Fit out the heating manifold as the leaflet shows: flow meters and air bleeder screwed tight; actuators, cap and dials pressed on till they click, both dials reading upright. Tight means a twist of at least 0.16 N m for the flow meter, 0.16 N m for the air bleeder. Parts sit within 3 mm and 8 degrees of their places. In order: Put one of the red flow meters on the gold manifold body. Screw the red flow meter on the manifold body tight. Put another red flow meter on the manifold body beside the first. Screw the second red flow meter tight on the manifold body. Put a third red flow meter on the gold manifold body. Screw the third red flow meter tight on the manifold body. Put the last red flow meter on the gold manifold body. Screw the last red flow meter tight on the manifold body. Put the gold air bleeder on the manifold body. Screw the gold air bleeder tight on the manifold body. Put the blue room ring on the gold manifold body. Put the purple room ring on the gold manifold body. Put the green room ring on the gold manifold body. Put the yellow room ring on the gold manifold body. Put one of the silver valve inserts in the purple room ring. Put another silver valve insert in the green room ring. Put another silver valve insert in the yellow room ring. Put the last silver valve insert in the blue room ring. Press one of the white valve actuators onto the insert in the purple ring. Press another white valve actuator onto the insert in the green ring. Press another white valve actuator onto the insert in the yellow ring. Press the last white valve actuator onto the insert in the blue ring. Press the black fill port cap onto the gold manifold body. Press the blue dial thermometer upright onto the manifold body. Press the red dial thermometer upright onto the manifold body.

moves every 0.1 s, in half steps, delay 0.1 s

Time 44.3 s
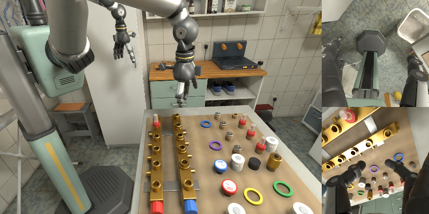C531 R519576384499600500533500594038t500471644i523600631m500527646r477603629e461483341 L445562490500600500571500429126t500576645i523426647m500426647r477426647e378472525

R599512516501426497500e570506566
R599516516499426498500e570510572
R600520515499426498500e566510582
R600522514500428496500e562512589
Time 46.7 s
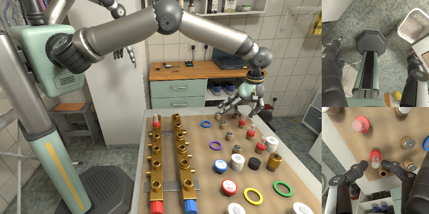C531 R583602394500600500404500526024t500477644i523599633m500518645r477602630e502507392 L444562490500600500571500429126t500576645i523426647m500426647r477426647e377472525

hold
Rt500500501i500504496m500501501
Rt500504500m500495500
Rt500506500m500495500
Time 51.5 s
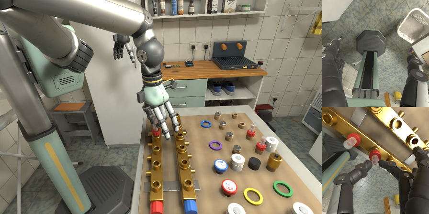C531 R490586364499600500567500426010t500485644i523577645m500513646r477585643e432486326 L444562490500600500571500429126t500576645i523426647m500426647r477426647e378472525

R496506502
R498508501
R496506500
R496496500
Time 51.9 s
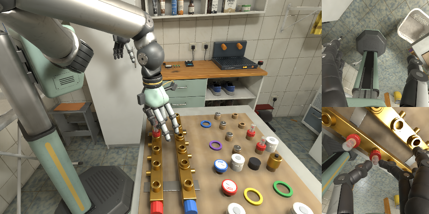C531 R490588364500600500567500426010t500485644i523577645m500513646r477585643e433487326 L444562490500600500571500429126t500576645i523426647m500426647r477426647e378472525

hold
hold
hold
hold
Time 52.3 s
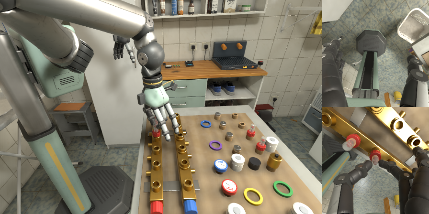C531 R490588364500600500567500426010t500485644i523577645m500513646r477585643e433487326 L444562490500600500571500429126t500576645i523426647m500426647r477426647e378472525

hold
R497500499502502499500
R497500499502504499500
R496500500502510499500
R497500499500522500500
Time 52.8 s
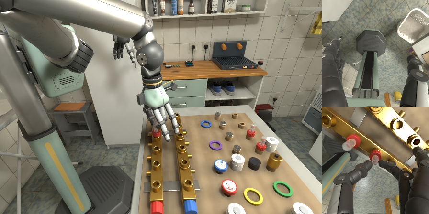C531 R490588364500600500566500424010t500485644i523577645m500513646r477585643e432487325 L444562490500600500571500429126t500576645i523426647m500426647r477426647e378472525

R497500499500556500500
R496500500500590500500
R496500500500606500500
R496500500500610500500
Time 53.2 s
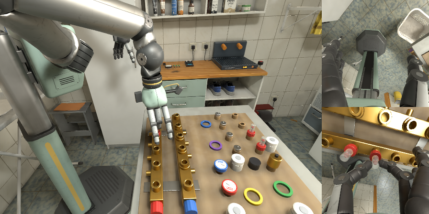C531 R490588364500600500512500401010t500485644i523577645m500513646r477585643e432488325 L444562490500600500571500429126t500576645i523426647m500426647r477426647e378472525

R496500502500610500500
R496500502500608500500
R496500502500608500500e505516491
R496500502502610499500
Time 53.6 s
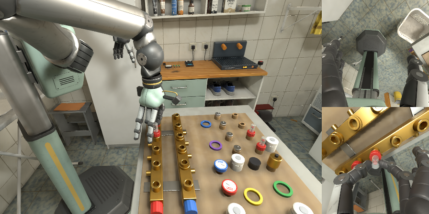C531 R490588364500600499436500423010t500485644i523577645m500513646r477585643e433490323 L444562490500600500571500429126t500576645i523426647m500426647r477426647e378472525

R496500502502610499500
R496500502500610500500
R499500503500608500500
R499500503500608500500
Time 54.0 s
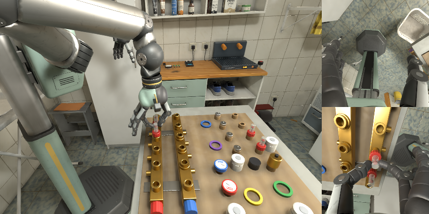C531 R490588363500600499400500495010t500485644i523577645m500513646r477585643e433492323 L444562490500600500571500429126t500576645i523426647m500426647r477426647e378472525

R498500501502608499500
R498500501502608499500e503516492
R499500503500608500500
R499500503500610500500
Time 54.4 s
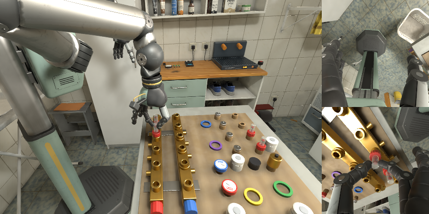C531 R489588364500600500421500562010t500485644i523577645m500513646r477585643e433494322 L444562490500600500571500429126t500576645i523426647m500426647r477426647e378472525

R498500501500608500500e501488506
R500500500502608499500
R500498500500608500500
R500498500500610500500
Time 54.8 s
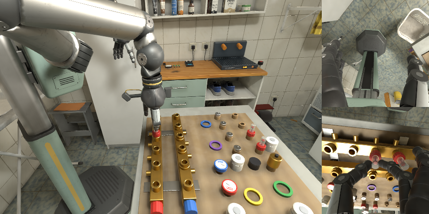C531 R489588364499600500491500600010t500485644i523577645m500513646r477585643e433493322 L444562491500600500571500429126t500576645i523426647m500426647r477426647e378472525

R500500500500608500500
R500500500502610499500
R500498500500608500500
R498498501500608500500
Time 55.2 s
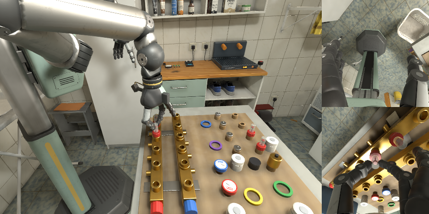C531 R490588364499600501567500574010t500485644i523577645m500513646r477585643e433495321 L444562490500600500571500429126t500576645i523426647m500426647r477426647e378472525

R499500498499608498500e498490505
R497498499499608498500e496478511
R497498499500610500500
R497498499502602499500
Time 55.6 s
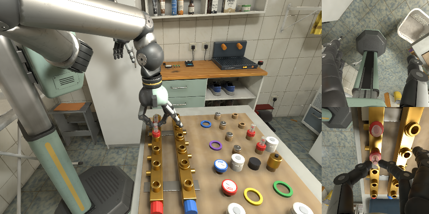C531 R490588364500600500600500502010t500485644i523577645m500513646r477585643e433494322 L444562491500600500571500429126t500576645i523426647m500426647r477426647e378472525

R497498499502564499500
R497498499500522500500
hold
hold
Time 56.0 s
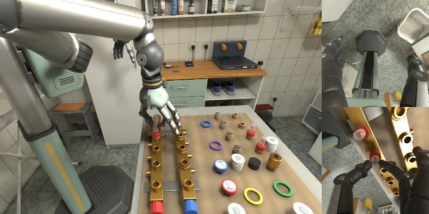C531 R490588364500600500593500464010t500485644i523577645m500513646r477585643e433494322 L444562490500600500571500429126t500576645i523426647m500426647r477426647e378472525

R497498499500498500500t500510496m500484494
Rt500503499m500495498
R497498499500496500500t500499500m500501500
R497500499500494500500
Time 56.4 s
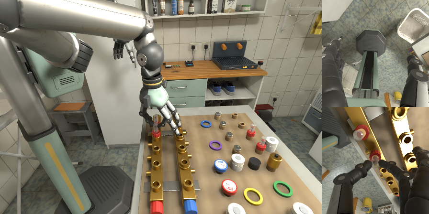C531 R490588364500600500594500465011t500484645i523577645m500513646r477585643e433494322 L444562490500600500571500429126t500576645i523426647m500426647r477426647e378472525

R497500499500492500500
R496498500500482500500t500499500m500501500
R496498500499446498500t500497500i500502499m500503500r500501499
R498498501499410498500t500496500m500505500
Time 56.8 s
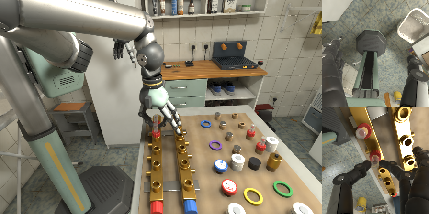C531 R490588364500600500597500477015t500483645i523577645m500515646r477585643e433494322 L444562490500600500571500429126t500576645i523426647m500426647r477426647e378472525

R498498501500394500500i500503499m500503500r500502499
R497498499500392500500i500513493m500502500r500510494
R496498500500392500500i500516491m500501500r500511492
R496498500500390500500i500516490m500501500r500512491
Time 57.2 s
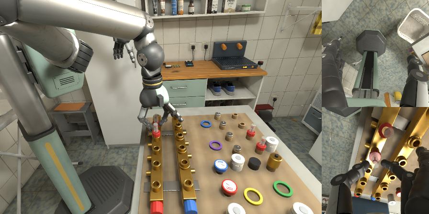C531 R490588364500600500585500553022t500479645i523586641m500519646r477591639e433492323 L444562490500600500571500429126t500576645i523426647m500426647r477426647e378472525

R498498501500392500500i500512491
R498498501499390498500i500508494r500506495
R497498499499390498500i500505496r500503497
R496498500500390500500t500499500r500502498
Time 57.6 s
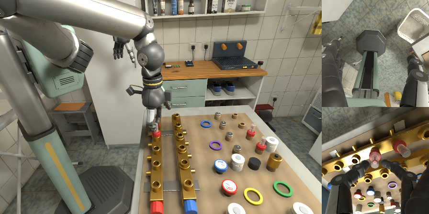C531 R490588364500600500519500598022t500479645i523601630m500519646r477601631e433489324 L444562490500600500571500429126t500576645i523426647m500426647r477426647e378472525

R496498500500392500500m500501500r500503497e503496503
R497498499500390500500i500502498e506520489
R498500501500392500500e507522486
R498500501499392498500
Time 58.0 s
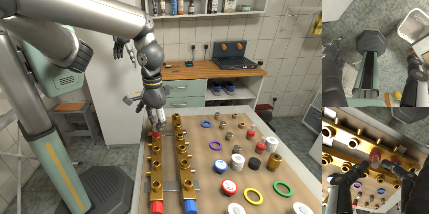C531 R490588364499600500441500581024t500478645i523601631m500520646r477600632e433489324 L444562490500600500571500429126t500576645i523426647m500426647r477426647e378472525

R496498500499392498500
R496496502499392498500
R498496501500390500500
R497498499500392500500e503496503
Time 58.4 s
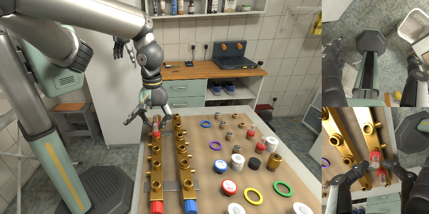C531 R490588364500600500401500512024t500478645i523601631m500520646r477600632e433488325 L444562490500600500571500429126t500576645i523426647m500426647r477426647e378472525

R497500499499392498500e502520488
R496500500499390498500e501524487
R497498499500390500500
R498496501500392500500
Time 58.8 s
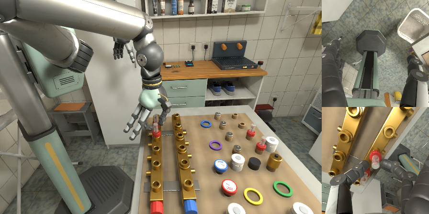C531 R490588364500600500424500435024t500478645i523601631m500520646r477600632e433490323 L444562490500600500571500429126t500576645i523426647m500426647r477426647e378472525

R496496502499390498500
R496498500499390498500
R497498499500392500500e501496502
R497498499500392500500e506520489
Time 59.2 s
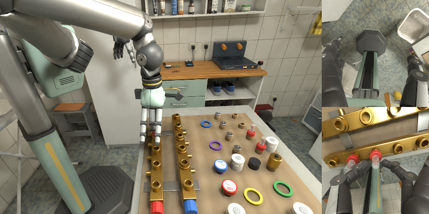C531 R490588364500600500495500400024t500478645i523601631m500520646r477600632e432488325 L444562491500600500571500429126t500576645i523426647m500426647r477426647e378472525

R496498500499390498500e503524486
R496496500499396498500
R496496500500436500500
R496496502500478500500
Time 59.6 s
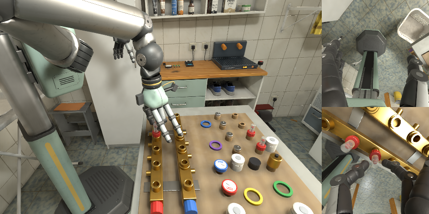C531 R490588364500600500566500425024t500478645i523601631m500520646r477600632e432490323 L444562490500600500571500429126t500576645i523426647m500426647r477426647e378472525

hold
hold
Rt500501500i500502498m500499500r500503498
R497498499500502500500t500505500m500496500
R498498501500504500500
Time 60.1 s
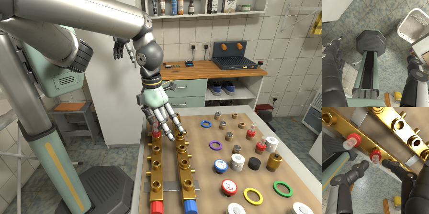C531 R490588364500600500568500427023t500478645i523601631m500520646r477601631e432490324 L444562490500600500571500429126t500576645i523426647m500426647r477426647e378472525

R498498501500506500500t500505500i500502498m500496500
R498498501500508500500t500505500m500496500
R497498499500518500500t500501500m500499500
R497498499500554500500t500504499i500501499m500494498r500499501
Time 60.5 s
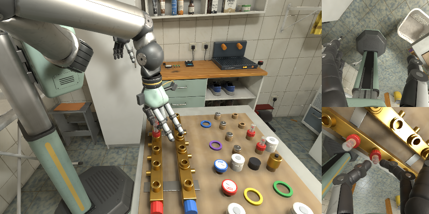C531 R490588364500600500564500423014t500484645i523600631m500515646r477602629e432490324 L444562490500600500571500429126t500576645i523426647m500426647r477426647e378472525

R496498500500590500500t500509496i500499501m500486494r500494505
R498498501500606500500t500514493i500495504m500479490
R498498501500608500500t500513494i500493505m500481491r500494505e506516493
R496496502500610500500t500514494i500493505m500480491r500494505
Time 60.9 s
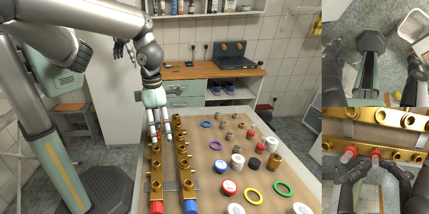C531 R490588364500600500514500401010t500485644i523598633m500513645r477598633e433491323 L444562490500600500571500429126t500576645i523426647m500426647r477426647e378472525

R496496502500608500500i500493505r500493505
R498496501500608500500i500493504r500493505
R498496501500608500500i500493504r500493504
R496496502500610500500i500495503r500493504
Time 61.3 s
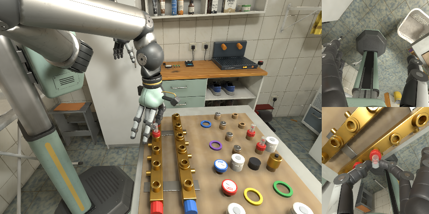C531 R490588364500600500437500423010t500485644i523589640m500513645r477591638e433493322 L444562490500600500571500429126t500576645i523426647m500426647r477426647e378472525

R496496500500608500500t500513495i500494503r500494504e504512494
R497496499500610500500r500494503e501496502
R498496501500610500500e500482509
R496496502500610500500i500496502r500498501
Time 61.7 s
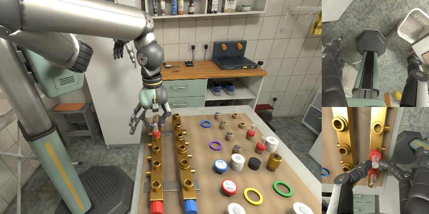C531 R490588364500600500400500493010t500486644i523582643m500513646r477584643e433494322 L444562490500600500571500429126t500576645i523426647m500426647r477426647e378472525

R496496502500610500500r500497501
R498496501500610500500
R498496501500608500500
R498496501500610500500
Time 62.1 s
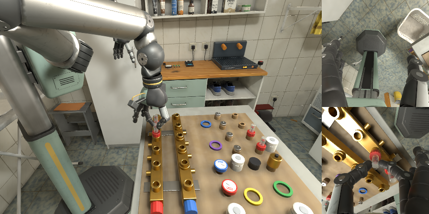C531 R490588364499600500427500569010t500485644i523578645m500513646r477579645e434494322 L444562490500600500571500429126t500576645i523426647m500426647r477426647e378472525

R496496502500608500500
R498496501500610500500e501494502
R498496501500608500500e499482507
R498496501500608500500
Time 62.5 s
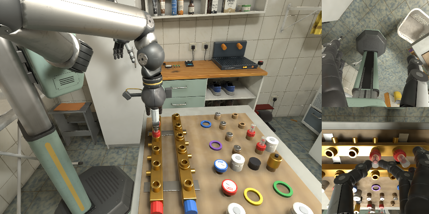C531 R490588364499600500501500600010t500485645i523578645m500513646r477578645e434494322 L444562490500600500571500429126t500576645i523426647m500426647r477426647e378472525

R498496501500610500500
R497496499502608499500
R497496499501610497500
R496496502500610500500
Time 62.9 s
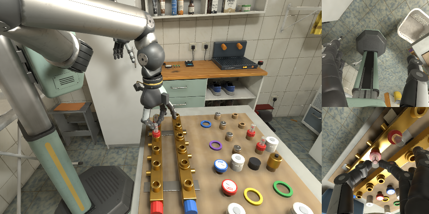C531 R490588364499600501574500568010t500485645i523578645m500513646r477578645e433494322 L444562490500600500571500429126t500576645i523426647m500426647r477426647e378472525

R496496502500610500500
R498496501500610500500
R498496501500602500500
R498496501500564500500
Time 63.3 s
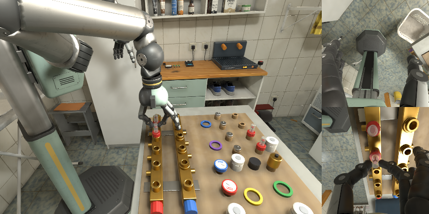C531 R490588364500600500598500482010t500485645i523578645m500513646r477578645e433496321 L444562490500600500571500429126t500576645i523426647m500426647r477426647e378472525

hold
hold
hold
Rt500507497m500490496
Rt500501500m500499500
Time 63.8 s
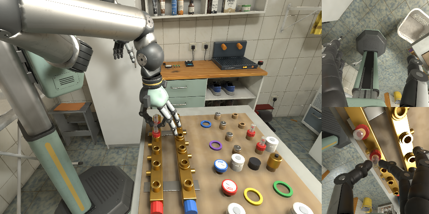C531 R490588364500600500594500465010t500485645i523578645m500513646r477578645e433496321 L444562490500600500571500429126t500576645i523426647m500426647r477426647e378472525

R496494500500496500500t500499500m500501500
R496496500500494500500
R498498501500492500500t500499499m500500499
R498498501500482500500m500501499
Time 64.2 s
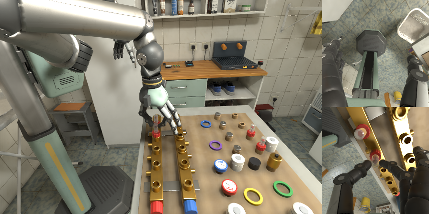C531 R490588364500600500595500468014t500483645i523578645m500515646r477578645e433496321 L444562490500600500571500429126t500576645i523426647m500426647r477426647e378472525

R496498500500446500500t500496500m500504500
R496498500499410498500t500496500
R496498500499394498500i500503499m500502500r500503499e501498502
R497498499500394500500i500514492m500501500r500513493
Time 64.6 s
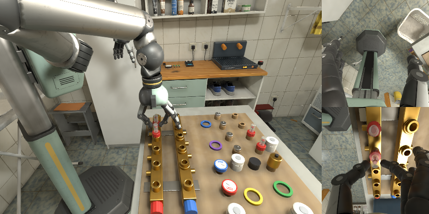C531 R490588364500600500599500515020t500480645i523578645m500518646r477578645e433495321 L444562490500600500571500429126t500576645i523426647m500426647r477426647e378472525

R497498499500392500500i500517490m500501501r500514492
R497498499500390500500i500516489m500502501r500513492
R496498502500390500500i500512491r500513491
R496498502500392500500i500508494r500510492
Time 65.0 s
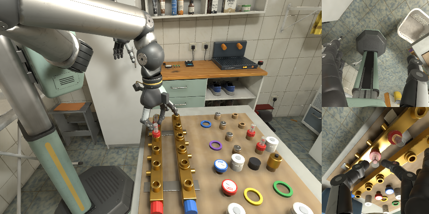C531 R490588364499600500557500582023t500479645i523595635m500519647r477593637e433493322 L444562490500600500571500429126t500576645i523426647m500426647r477426647e378472525

R496498500499390498500i500505496r500507494
R497498499499390498500i500502498
R497498499500390500500r500503498e503496503
R497498499500392500500i500502498
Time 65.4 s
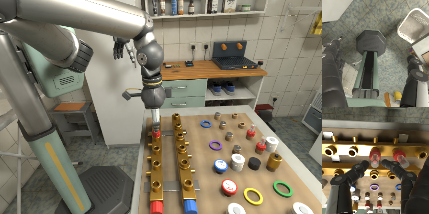C531 R490588364499600500467500595023t500479645i523600632m500520647r477600632e433490323 L444562490500600500571500429126t500576645i523426647m500426647r477426647e378472525

R498498501499392498500r500503497
R496498502499392498500i500503497
R496498500500392500500i500504496
R497498499500390500500
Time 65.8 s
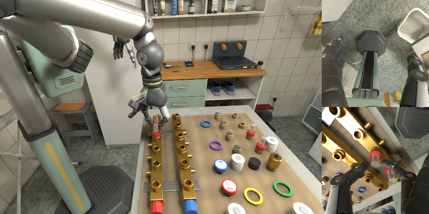C531 R490588364500600500413500550023t500479645i523600632m500520647r477602629e433489324 L444562490500600500571500429126t500576645i523426647m500426647r477426647e378472525

R497498499499392498500i500503498e502510495
R497498499499392498500e503524486
R497498499500392500500i500503498
R497498499500392500500
